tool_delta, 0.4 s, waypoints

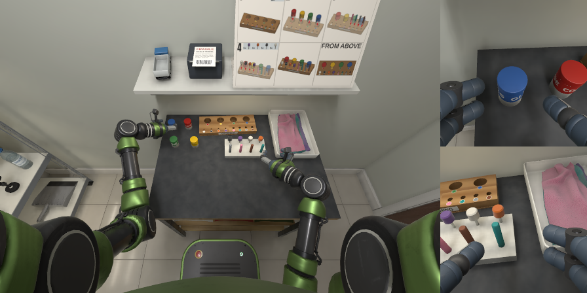R 225 656 387, 2 52 85, 100 1 -3, 54, tips 0 -36 146, 12 35 146, -12 35 146. L -259 702 580, 14 64 75, 98 0 -17, 54, tips 0 36 146, 12 -35 147, -12 -35 146. Base. Head 0 57. Camera 787, 0 84 54, 100 0 0

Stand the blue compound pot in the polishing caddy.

R500500500500500500501t500500500i500500500m500500500 L498499531500500500499t500499500i500500500m500499500 B500500500
